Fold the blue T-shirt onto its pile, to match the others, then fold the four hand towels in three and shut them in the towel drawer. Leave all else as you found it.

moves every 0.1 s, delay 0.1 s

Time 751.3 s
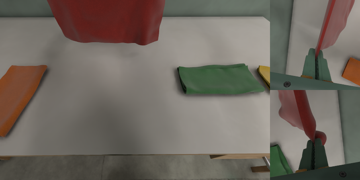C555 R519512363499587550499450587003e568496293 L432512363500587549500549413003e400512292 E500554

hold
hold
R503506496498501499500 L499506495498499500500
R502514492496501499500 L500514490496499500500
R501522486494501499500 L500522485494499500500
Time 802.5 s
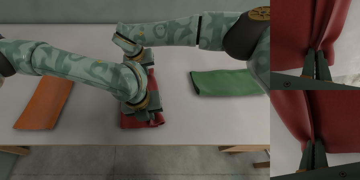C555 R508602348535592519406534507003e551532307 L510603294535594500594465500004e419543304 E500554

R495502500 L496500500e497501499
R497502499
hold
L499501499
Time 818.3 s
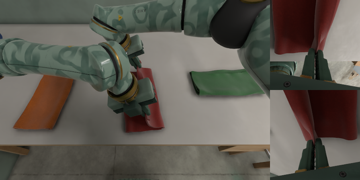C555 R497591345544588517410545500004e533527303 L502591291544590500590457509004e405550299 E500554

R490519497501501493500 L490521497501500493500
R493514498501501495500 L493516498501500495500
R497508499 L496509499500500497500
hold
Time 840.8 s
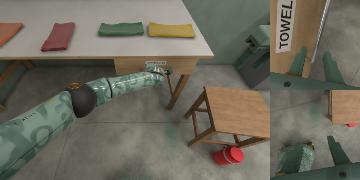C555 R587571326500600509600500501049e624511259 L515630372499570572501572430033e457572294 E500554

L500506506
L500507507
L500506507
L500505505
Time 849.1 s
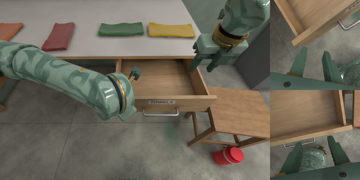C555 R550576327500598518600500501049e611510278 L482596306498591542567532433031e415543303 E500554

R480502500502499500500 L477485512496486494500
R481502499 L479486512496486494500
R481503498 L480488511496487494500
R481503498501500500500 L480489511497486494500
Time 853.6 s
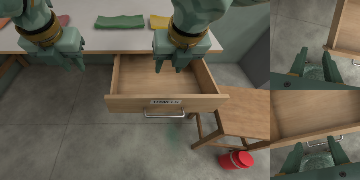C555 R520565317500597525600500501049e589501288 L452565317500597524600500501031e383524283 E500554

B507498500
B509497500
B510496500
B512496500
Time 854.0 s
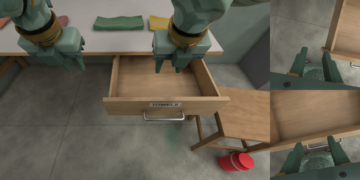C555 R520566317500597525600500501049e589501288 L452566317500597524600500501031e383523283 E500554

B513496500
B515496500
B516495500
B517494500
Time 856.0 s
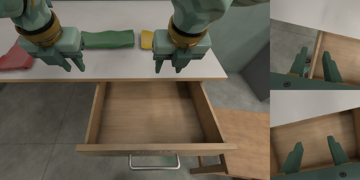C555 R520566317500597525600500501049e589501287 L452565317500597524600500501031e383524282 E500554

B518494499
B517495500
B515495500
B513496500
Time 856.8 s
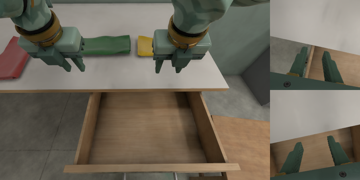C555 R520566317500597525600500501049e589501288 L452566317500597524600500501031e383523283 E500554

B506498500
B505499500
hold
hold
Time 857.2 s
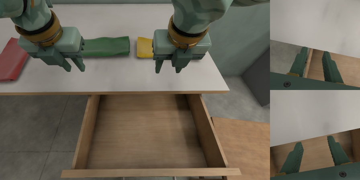C555 R520566317500597525600500501049e589501288 L452566317500597524600500501031e383523283 E500554

hold
hold
hold
hold
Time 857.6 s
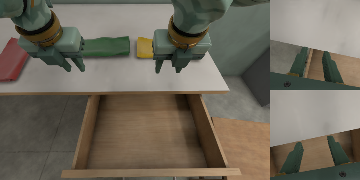C555 R520566317500597525600500501049e589501288 L452566317500597524600500501031e383523283 E500554

hold
R495500506500500500504 L496501506500500500522
R489502515501500501500 L492502515501500499500
R481504524 L486503524
R476504530501499502500 L482504530501501498500
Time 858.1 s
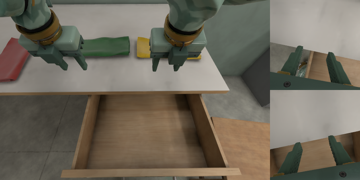C555 R517566320499597525600500501053e587501290 L450566320500597525600499501053e382525283 E500554

R474503533 L480504533
R473503534502499502500 L480504534502500499500
R473504534502500503500 L480504534502500498500
R474504533502500503500 L480504534502500498500
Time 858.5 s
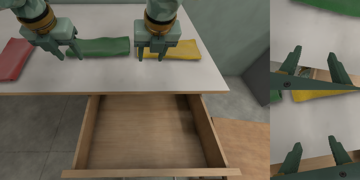C555 R507568334497596526600502502053e575505296 L442568334503597526600497500053e381530282 E500554

R475504533 L481504534502501499500
R476504534502499502500 L482505533502501499500
R478505534502499503500 L483506533503500498500
R479506535 L485506534503500498500
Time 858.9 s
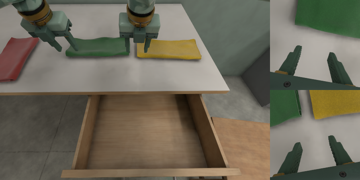C555 R496570349494596527600505503053e562509300 L434570348505596527600495499053e382535283 E500554

R482507535502500502500 L486508535502500498500
R484510534502499503500 L488510535501501498500
R486515535501499503500 L489515534501501498500
R487519534501499502500 L490517533
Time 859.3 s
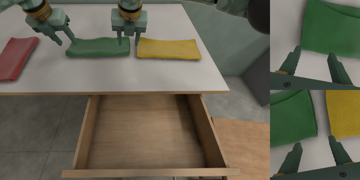C555 R488573364491595529600508504053e549517302 L428574363509595528600491498053e386539287 E500554

R489517527501500502500 L492517527501500499500
R492512519501500502500 L495512519
R497505509 L498505509502500499500
R499501503
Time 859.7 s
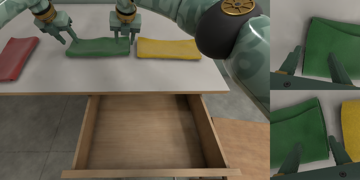C555 R484580376488595528599511504053e531528300 L425581375511595528599489498053e394542292 E500554

hold
hold
L500499500
hold
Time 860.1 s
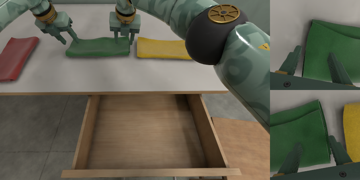C555 R483581377488595529599511505053e529529300 L424582376512595530599488498053e394542292 E500554

R501501500 L501500499
R501504502500499502500 L502503498500501499500
R502508503500499503500 L502508498500501497500
R502512504500499503500 L502512498500501496500
R501513502500499503500 L502513498500501497500
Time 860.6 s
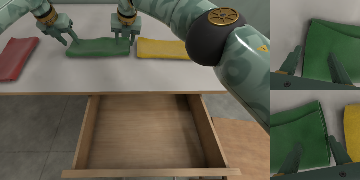C555 R484583378485595529599514505053e530531300 L425584376514595530599487497053e393544292 E500554

R500511501 L501511499
R501506500 L500507499
R500503499501500500497
R500502499500500500490
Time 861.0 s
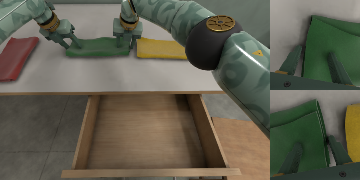C555 R484588379483594529598516506053e532533301 L425589375517594529599484496053e393547291 E500554

L501500500
R500501500500500500509
hold
hold
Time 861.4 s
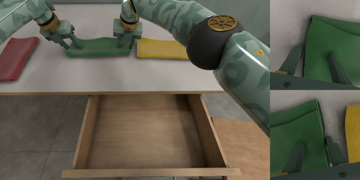C555 R484588378482594529598517507051e532533301 L425589375517594529599484496053e393547291 E500554

hold
L500500500
L500501500
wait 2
R501502500500501499493 L500501500500500500493
hold
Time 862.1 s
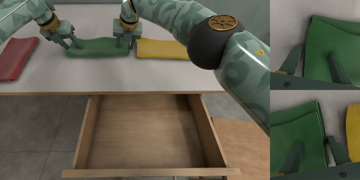C555 R484587378482594529598517507052e532533301 L425589375517594529599484496051e393547291 E500554

R501502499500500500493 L500501500500500500493
hold
R501501500499500500493 L499501500500500501493
hold
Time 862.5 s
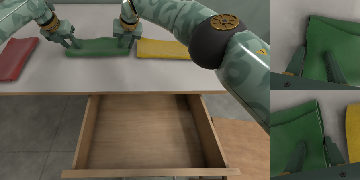C555 R484588378482594529598517506033e532533301 L426589375517594530598483496034e393547291 E500554

R501501500500500499493 L499501500500500501493
hold
R502502500500500499493 L499501500500499500493
hold
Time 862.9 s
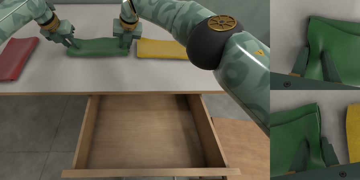C555 R484588378482594529598517506022e531533301 L426588375517594530599483496022e393547291 E500554

R502502500500500499493 L498502500500500501493
hold
R503502500500501499493 L497502500499500501493
hold
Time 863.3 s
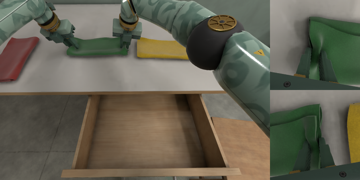C555 R483587378482594529598517507015e531533301 L426588375518594530598483496014e393547291 E500554

hold
hold
R504502501500500498494 L497503500500500502494
R503500500 L497501499
R501494499500501497500 L499493498500499503500
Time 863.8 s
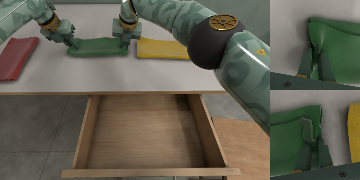C555 R483587378481594529598517506014e532533301 L426588375518594529598483496014e393547291 E500554

R499484496500501496490 L502483496500499503500
R500471490500501496500 L506470489500498504500
R504463483500501496494 L508463482500498504500
R509463474500502495494 L511463475500499504500
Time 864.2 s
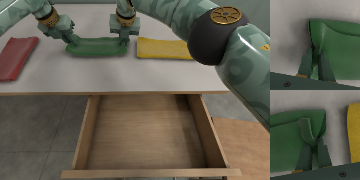C555 R482581376486595529599513505012e532529300 L428582373514594530599487497013e392543291 E500554

R512470468500502495494 L511470471499499504500
R514480465498501497500 L513480469498499503500
R516489464497500498500 L516490468497500502500
R519495464497500498500 L520495467497500501500
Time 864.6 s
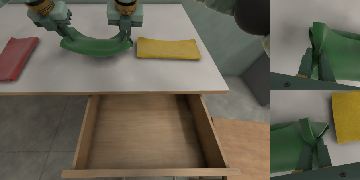C555 R487569364491595530600508503012e547515302 L432569362508595530600492499013e388536288 E500554

R522496463497500498500 L522496465497500501500
R525496461496500499500 L525496464497500501500
R527496461496501499500 L527497464496500501500
R529497462496501498500 L528497463496499501500
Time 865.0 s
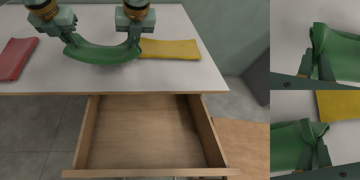C555 R495567349493596526600506503012e562508300 L441568347506596526600494499013e385533286 E500554

R529497462496500498500 L528498462496499501500
R530497461496500498500 L529498461496500501500
R529498461496500498500 L529498462
R528499461496501499500 L527498462497500501500
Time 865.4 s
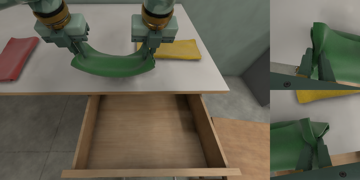C555 R507566333495597522600504502012e577504295 L453567332504598522600496500013e387528288 E500554

R526499461497501499500 L525500462496500501500
R525501461497500498500 L524502462496500501500
R524504461496500498500 L524504462496500501500e516493509
R523507461496500498500 L523507462496500501500
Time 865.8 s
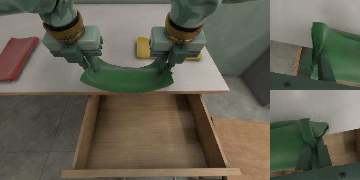C555 R519566316497598518600503502012e590502289 L464567316502598518600498501013e392521290 E500554

R522510462496500498500 L523510462496500501500
R522512462496500498500 L522512461497500500500
R521511463496500499500 L520512463497500500500
R517508470497500499500 L517509470497500500500
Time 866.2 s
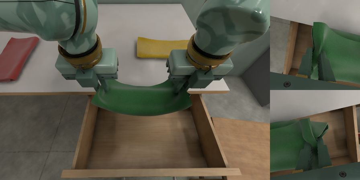C555 R528571300499599513600501501011e599504284 L474571300501599513600499501013e401519294 E500554

R512506479 L512505479
R505503489 L506502489499500500500
R501500496499500499500
hold
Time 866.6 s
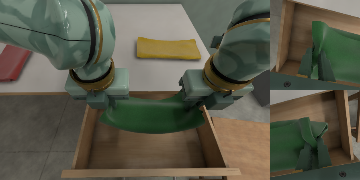C555 R533574291499599511600501501011e604506281 L479574290500599511600500501013e407517297 E500554

L499500500
hold
hold
hold
R500506500 L500506500
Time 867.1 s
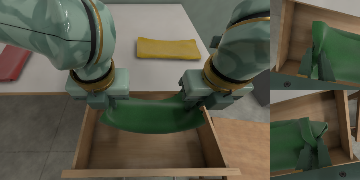C555 R533574291500599510600500501011e604506281 L479574290500599510600500501013e407517297 E500554

R500514500 L500513500499500500500e501513503
R501522500499500500500 L500522500e501522505
R501527500 L499527500e501524504
R501530500 L499530500500500500500e500525503
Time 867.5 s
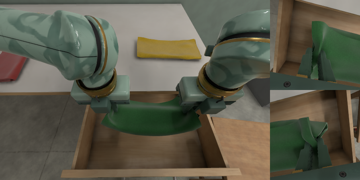C555 R533581291500600509600500501011e604508283 L479581291500600509600500501013e407522298 E500554

R500529499 L499530500e500525502
R500529499500500500500 L499530500499500500500e500526501
R501530500499500500500 L499530500e500526500
R501530500 L499530500e499526499
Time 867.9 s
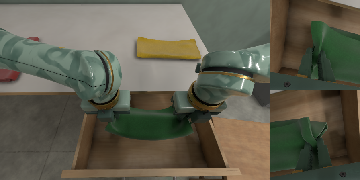C555 R534594291500600508600500501011e602516287 L478595291500600508600500501013e407533299 E500554

R501530499 L499530500e499526498
R501530499 L499531500e499526497
R501530499 L499531500e499526496
R501530500 L498530499e499525495
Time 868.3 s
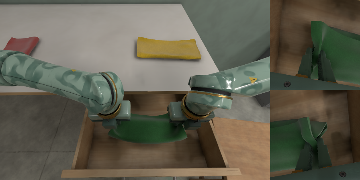C555 R534608291500600508600500501011e600524290 L478608291500600508600500501013e407545298 E500554

R501528500 L498529499e499523495
R501523499 L498524500e499519495
R501517499 L499517500e499514496
R501508500 L499508500e500507497
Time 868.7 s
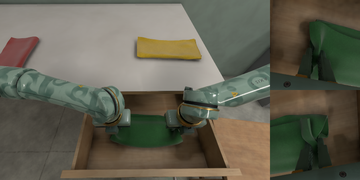C555 R534619291500600508600500501012e599532292 L478619291500600508600499501013e407554296 E500554

R501502500500500500500
L499499500500499501500
hold
hold
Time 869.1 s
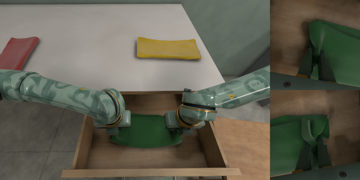C555 R534620292500600508600500501012e599534292 L478621291500600508600500501013e407557296 E500554

R501499500500500500540 L499499500500500500540
R501499500500500500540
R501500500500500499537 L499499500
hold
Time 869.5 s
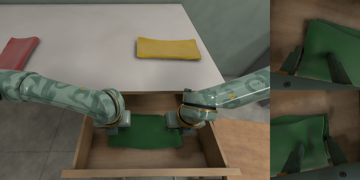C555 R534620292499600508600500501053e599534292 L478621291500600508600500501053e406556296 E500554

R500499499
hold
hold
hold
R500490500 L499491500
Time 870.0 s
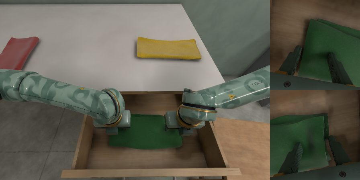C555 R534620291500600508600500501052e598533292 L478621291500600508600500501053e406556296 E500554

R501480500 L499480500
R501469500 L499468499
R501461500 L499461499
R502457500 L499457500
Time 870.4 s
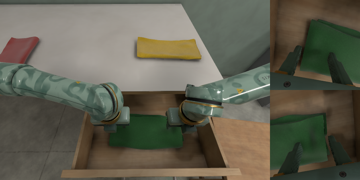C555 R535613292500600508600500501052e600528291 L477613291500600508600500501053e406550297 E500554

R502456500500500500500 L500455500501500500500
R502453501501500501500 L501452500e499463502
R503450501502500501500 L501450501501500499500e499463498
R504454502502500501500 L502454501502501499500e499465497
